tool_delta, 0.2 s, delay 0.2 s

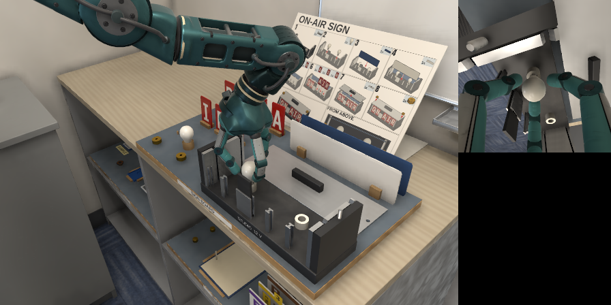R 15 455 602, 5 100 -7, 99 -6 -15, 41, tips 0 -29 153, 25 14 152, -25 14 152. Base. Camera 555, -3 57 82, 100 6 0

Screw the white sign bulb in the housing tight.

R501499500498502465500t500500500i500500500m500500500
